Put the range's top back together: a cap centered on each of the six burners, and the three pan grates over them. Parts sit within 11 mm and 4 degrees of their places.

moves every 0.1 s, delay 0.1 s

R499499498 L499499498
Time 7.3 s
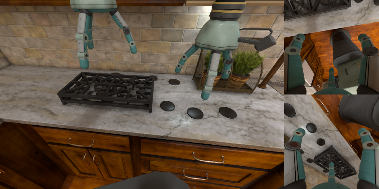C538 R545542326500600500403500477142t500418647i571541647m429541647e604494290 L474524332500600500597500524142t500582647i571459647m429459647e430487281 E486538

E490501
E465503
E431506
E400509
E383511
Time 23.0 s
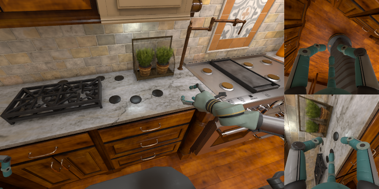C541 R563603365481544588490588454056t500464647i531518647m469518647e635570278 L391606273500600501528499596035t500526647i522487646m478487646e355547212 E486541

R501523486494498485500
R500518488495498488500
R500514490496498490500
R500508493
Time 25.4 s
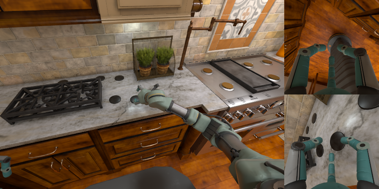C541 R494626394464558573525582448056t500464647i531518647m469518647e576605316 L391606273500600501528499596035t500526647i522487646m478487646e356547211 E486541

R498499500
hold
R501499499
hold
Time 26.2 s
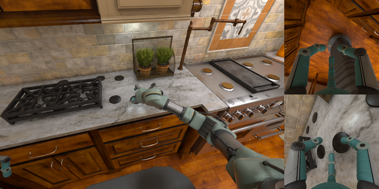C541 R491627399464557573525582448056t500464647i531518647m469518647e571605318 L391606273500600501528499596035t500526647i522487646m478487646e356547211 E486541

R481511538
R482513537
R487517528
R493520517
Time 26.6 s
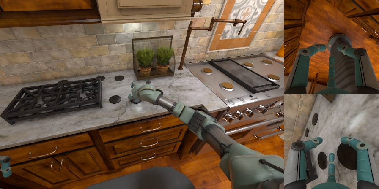C541 R485632411464558573525582448056t500464647i531518647m469518647e561601322 L391606273500600501528499596035t500526647i522487646m478487646e356547211 E486541

R501519501
R509511485
R515505472
R519501463e528518482
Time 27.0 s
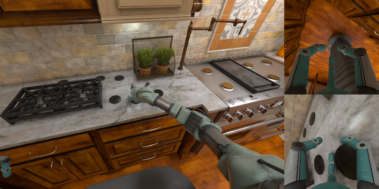C541 R486637409464557574525582449055t500464647i531516647m469516647e562604321 L391606273500600501528499596035t500526647i522487646m478487646e356547211 E486541

R521501459m500502500e530519480
R522500457i499503500e531518479
R522501457i499504500m501503500
R523501457
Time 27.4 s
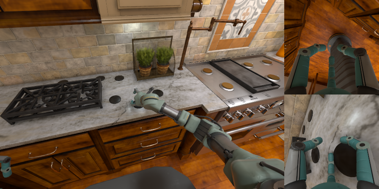C541 R492637396464557574525582449055t500464647i531516646m468516647e572609314 L391606273500600501528499596035t500526647i522487646m478487646e356547211 E486541

R523501458m501504500
R522501459i500505500
R519500464
R515501471i499505500m501505500
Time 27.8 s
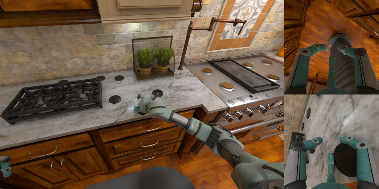C541 R499637384464557574525582449055t500464647i531516646m469517646e582613308 L391606273500600501528499596035t500526647i522487646m478487646e356547211 E486541

R511501480i499505500
R508501486i499505500
R507496488500500500500
R508487487503500501500i499506501
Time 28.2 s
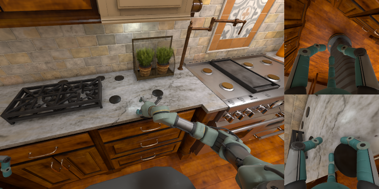C541 R501637379464557574525582449056t500464647i531518646m469518646e586613305 L391606273500600501528499596035t500526647i522487646m478487646e356547212 E486541

R513482476504500502500
R522484458505500503500e527507473
R528495446504500502500i500497500m499498500
R529509444504500502500i501496499m499497500
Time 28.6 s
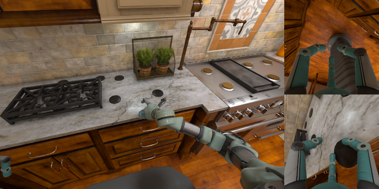C541 R507633367462553576523585453058t500464647i531522647m470521646e593615297 L391606273500600501528499596035t500526647i522487646m478487646e356547211 E486541

R522520458
R512530477502500501500i500498500
R504529492
hold
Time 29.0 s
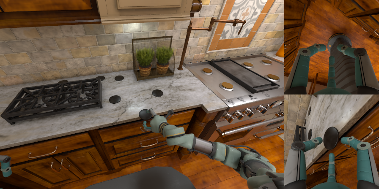C541 R512641358462550578522586455056t500464647i531519647m469518646e600618288 L391606273500600501528499596035t500526647i522487646m478487646e355547212 E486541

R500508500
hold
hold
hold
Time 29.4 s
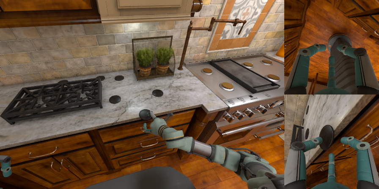C541 R512643357462550578522587455056t500464647i531518647m469518646e600618286 L391606273500600501528499596035t500526647i522487646m478487646e356547212 E486541

R498499504t500504500i496497500m503498500
R495499509t500505500m504498500
R493499514t500505500i495497500m504498500
R493499514t500505500i495497500m504498500
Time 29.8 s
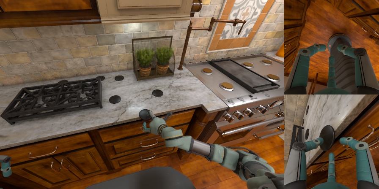C541 R510643360462550578522587455048t500468647i527516647m472517646e598619288 L391606273500600501528499596035t500526647i522487646m478487646e355547212 E486541

R496499510t500505500i495497500m504498500
Rt500505500i495497500m504497500
Rt500505500i495497500m504497500
Rt500505500i495497500m504498500
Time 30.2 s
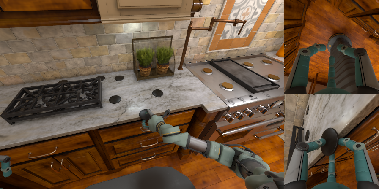C541 R509643362462550578522587455036t500474647i522513647m476514646e596618290 L391606273500600501528499596035t500526647i522487646m478487646e356547212 E486541

Rt500505500i495497500m504498500
Rt500505500i495497500m504498500
Rt500505500i495497500m504498500
Rt500505500i495497500m504498500
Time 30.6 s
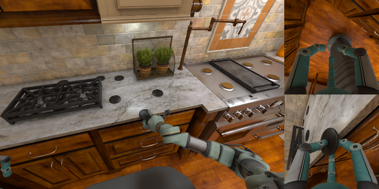C541 R509643363462550578522587455024t500481647i516509647m481511646e596618290 L391606273500600501528499596035t500526647i522487646m478487646e355547212 E486541

Rt500505500i495497500m504498500
Rt500499500i495497500m504497500
Ri495497499m504497500
Ri494497499m504497500
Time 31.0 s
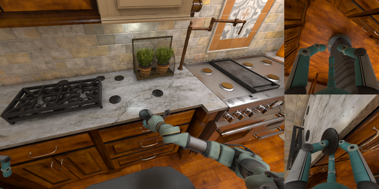C541 R509643363462550578522587455016t500481647i511506647m485509647e596618290 L391606273500600501528499596035t500526647i522487646m478487646e355547212 E486541

Ri495497499m504498500
Ri495497500m504498500
Rt500501500i495497500m504498500
Rm504497500
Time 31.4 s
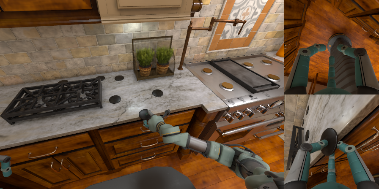C541 R509643362462550578522586455011t500480647i506505648m489506647e596618290 L391606273500600501528499596035t500526647i522487646m478487646e355547212 E486541

Ri497497499m505497500
Rm505497500
Rm506497499
Rt500510496i488492492m510494493
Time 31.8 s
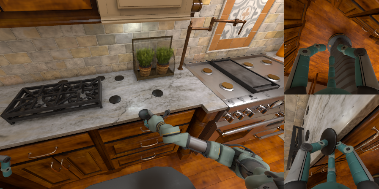C541 R509643363462550578522587455008t500480647i506504648m492504648e596618290 L391606273500600501528499596035t500526647i522487646m478487646e355547212 E486541

R501492499t500518491i478487484m519489485
R501480498t500524487i472484476m525486478
R502468497t500522488i473485478m524487480
R502460497m524487480
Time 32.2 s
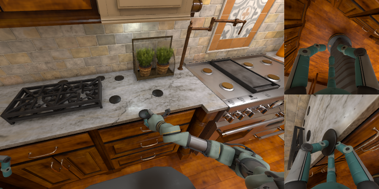C541 R509639362462550578522587455002t500484646i504501646m494502645e597617291 L391606273500600501528499596035t500526647i522487646m478487646e355547212 E486541

R503454495i474486478m524488481
R504446491499500499500
R504444486498500499500e496487519
R505446482497500499500
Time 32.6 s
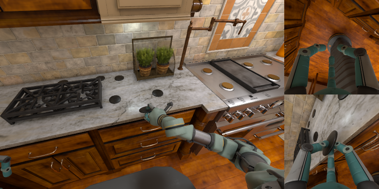C541 R510623360462551577523586454002t500484646i504501646m494501645e597613297 L391606273500600501528499596035t500526647i522487646m478487646e355547212 E486541

R504458484498500499500
R503474489
hold
hold
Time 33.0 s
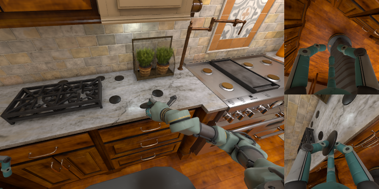C541 R511613356463553576524585452002t500484646i504501646m494501645e596611301 L391606273500600501528499596035t500526647i522487646m478487646e356547212 E486541

hold
hold
B502498500
B506492500
R502499500 B513484500
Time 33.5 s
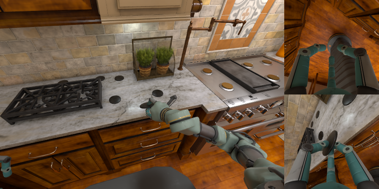C541 R511612356463553576524585452002t500484646i504501646m494501645e596611302 L391606273500600501527499596035t500526647i522487646m478487646e356547213 E486541

B521475500
B528466500
B533459500
B538453500
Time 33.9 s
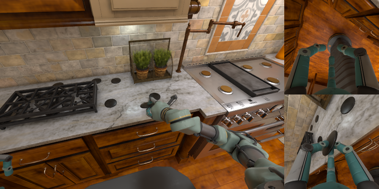C541 R512613357463553576523585452002t500484646i504501646m494501645e597610301 L392606274500600501528499596035t500526647i522487646m478487646e356547214 E486541

B542449500
B544446501
B545445501
B545445500
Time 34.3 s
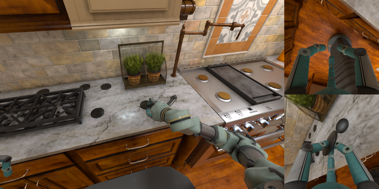C541 R511613356463553576523585452002t500484646i504501646m494501645e596610301 L391606273500600501527499596035t500526647i522487646m478487646e356547212 E486541

B544446500
B542449500
B538454500
B533460500
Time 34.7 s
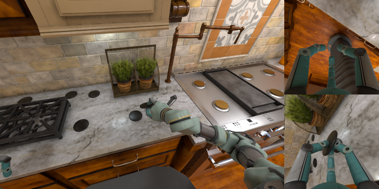C541 R510613355463553576523585452002t500484646i504501646m494501645e595610300 L391606272500600500528500596035t500526647i522487646m478487646e355547210 E486541

B527467500
B520475500
B513484500
B506492500
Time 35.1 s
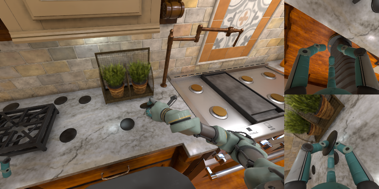C542 R510613355463553576523585452002t500484646i504501646m494501645e595610299 L390606272500600500528500596035t500526647i522487646m478487646e354548209 E486541

hold
hold
hold
hold
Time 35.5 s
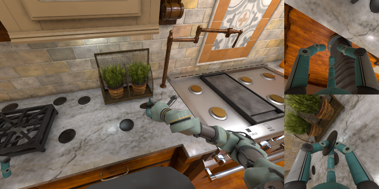C541 R511612356463553576523585452002t500484646i504501646m494501645e596611301 L391606273500600501527499596035t500526647i522487646m478487646e356548212 E486541

hold
hold
hold
hold
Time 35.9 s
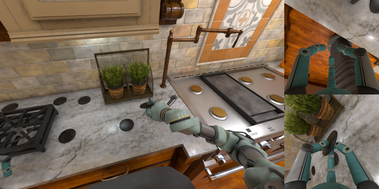C541 R511613356463553576523585452002t500484646i504501646m494501645e595610300 L391606273500600501528499596035t500526647i522487646m478487646e355547211 E486541

hold
hold
hold
hold
R517500508500503500500
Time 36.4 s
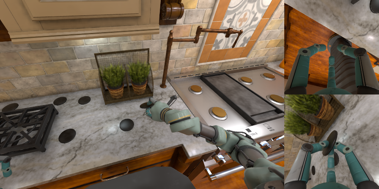C541 R511613356463553576523585452002t500484646i504501646m494501645e596611301 L391606273500600501528499596035t500526647i522487646m478487646e356547212 E486541

R534502517501506500500
R553504527501509500500
R563505532501510501500
R569505536501511501500
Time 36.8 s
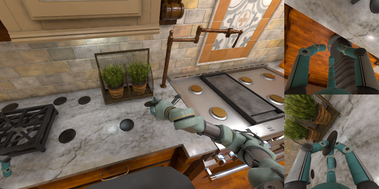C541 R522614362468553579520585451002t500484646i504501646m494501645e607605297 L391606273500600501528499596035t500526647i522487646m478487646e356547211 E486541

R570505537501511500500e539472480
R570505537501512500500
R569505537501512500500
R569505537501512500500
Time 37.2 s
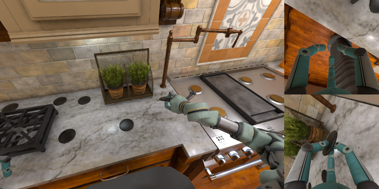C541 R544616374478552582514585449002t500484646i504501646m494501645e619595290 L391606273500600501528499596035t500526647i522487646m478487646e355547212 E486541

R569505537501512500500
R570505536501512500500
R570506536501512500500
R569505537502512500500
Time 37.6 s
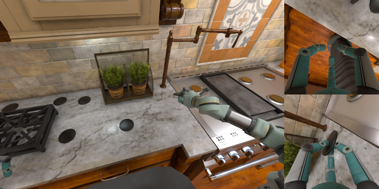C541 R567619387489552585506585449002t500484646i504501646m494501645e625588287 L391606273500600501528499596035t500526647i522487646m478487646e355547212 E486541

R568505537502512500500e501496502
R567505537502511500500e498499505
R565507538501511500500e493503510
R558510540501510500500
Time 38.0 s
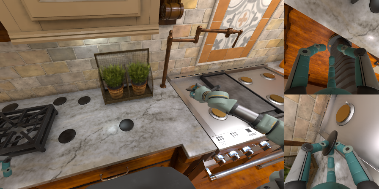C541 R590621400500551586500586449002t500484646i504501646m494501645e625586288 L391606273500600501528499596035t500526647i522487646m478487646e355547211 E486541

R549513543501509500500
R534519545
R519524545
R508528535
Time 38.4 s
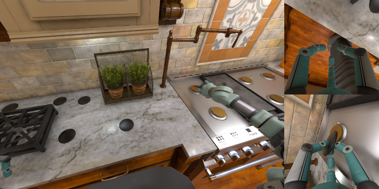C541 R607627414508550586495587450002t500484646i504501646m494501645e617589297 L391606273500600501528499596035t500526647i522487646m478487646e355547211 E486541

R501530521
R499529507
R498526498
R499522493
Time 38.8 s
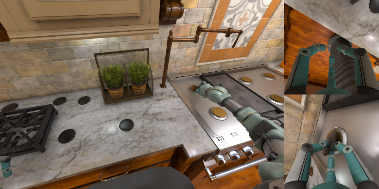C541 R608637422508550586495587450002t500484646i504501646m494501645e611593302 L391606273500600501528499596035t500526647i522487646m478487646e355547211 E486541

R498520492
R499514494
hold
hold
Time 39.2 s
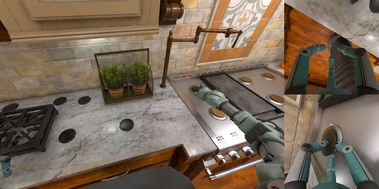C541 R608642421508549587495587451002t500483646i504501646m494502645e610596302 L391606273500600501528499596035t500526647i522487646m478487646e355547212 E486541

Ri474484477m525487480
Rt500519490
hold
Rt500510495i485491490m513493491
R499501500t500501500i499500500m501500500
R499500500t500499500i501501500m499501500
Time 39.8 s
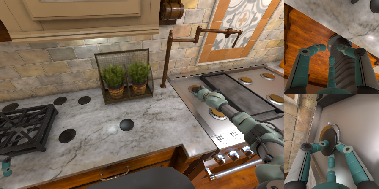C541 R608642421509549587495587452004t500482645i504502647m493502646e610597301 L391606273500600501528499596035t500526647i522487646m478487646e355547212 E486541

R499498500t500498500i502501500m498501500
R500498499t500497499i503502499m497501499
R500498498t500492500i511506499m490506500
R500498497t500489501i517511500m488507501
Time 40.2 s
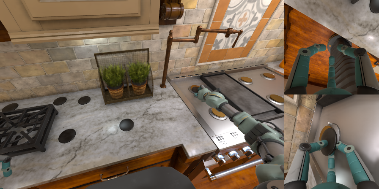C541 R608642420508550586495587451011t500478645i508504646m490504645e610596301 L391606273500600501528499596035t500526647i522487646m478487646e355547212 E486541

R500498496t500493501i518511499m487508501
R499498492t500499501i516510500m489508502
R498499485t500504500i511508500m491507501
R498500479t500506500i502502501m493506502
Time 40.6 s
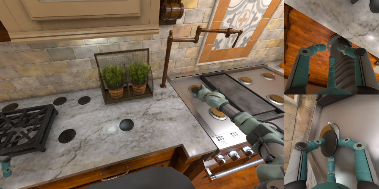C541 R607642418508550586495587451038t500473647i525513645m478513646e611596299 L391606273500600501528499596035t500526647i522487646m478487646e355547211 E486541

R498501475t500504500i498501502m500501501
R498498479i496500502m502500501
R499494486i496500501m503500500
R500491493i496501501m503501500e503500496
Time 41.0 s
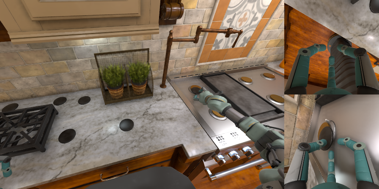C541 R607641412508550586495587450034t500477646i523513647m478513647e616597293 L391606273500600501528499596035t500526647i522487646m478487646e355547212 E486541

Ri497499500m502499500
hold
hold
hold
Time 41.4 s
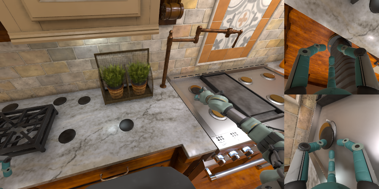C541 R607640411508550586495587450031t500477647i520512647m480512647e616597293 L391606273500600501528499596035t500526647i522487646m478487646e355547212 E486541

Ri500499500
R500498499
hold
R499497500
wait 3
R496498502
R492497506
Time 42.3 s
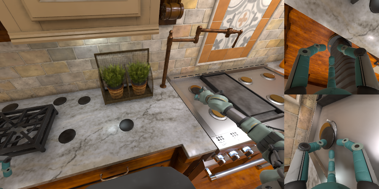C541 R607640412508550586495587450031t500477647i520512647m480512647e616597293 L391606273500600501528499596035t500526647i522487646m478487646e355547211 E486541

R493497512
R498497516
R502498519
R504498520
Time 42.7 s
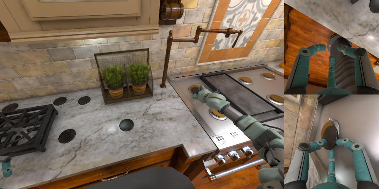C541 R605639416508550586495587450031t500477646i520512647m480512647e612597297 L391606273500600501528499596035t500526647i522487646m478487646e355547212 E486541

R504499520
R504499517
R503499511
R502497503
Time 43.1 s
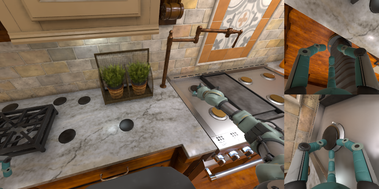C541 R606639422508550586495587450031t500477647i520512647m480512647e609595303 L391606273500600501528499596035t500526647i522487646m478487646e355547211 E486541

R499491487
R497482472500500500500m501499499
R496469456m501499500
R493458446500499500500
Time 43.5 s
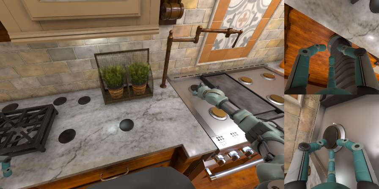C541 R606637418509550586495587450031t500477647i520512647m480512647e615594296 L391606273500600501528499596035t500526647i522487646m478487646e355547211 E486541

R486456440500496500500
R476461437500492500500
R465472437499488500500e535465464
R458481437499485500500e528465469
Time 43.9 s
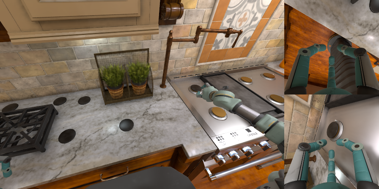C541 R601623399505550587498587450030t500477647i520512647m480511647e629583283 L391606273500600501528499596035t500526647i522487646m478487646e355547212 E486541

R453487438498483500500e523464475
R452489439498481500500e519461480
R451490439498481500500
R451491439499481500500
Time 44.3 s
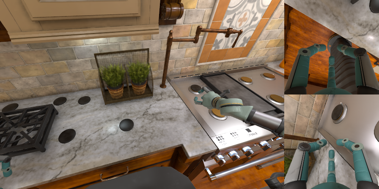C541 R585619380489551585508586449030t500477647i520512647m480511647e636570275 L391606273500600501528499596035t500526647i522487646m478487646e355547212 E486541

R451491439499481500500
R452492441498482500500
R458492448498484501500
R467494458499487501500
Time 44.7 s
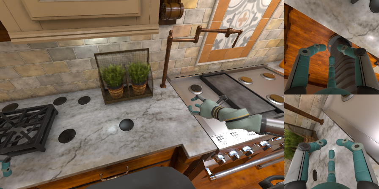C541 R569616360472553580518585451030t500477647i520512647m480511647e638558274 L391606273500600501528499596035t500526647i522487646m478487646e355547212 E486541

R480495474
hold
R498498495
R501499498500499500500
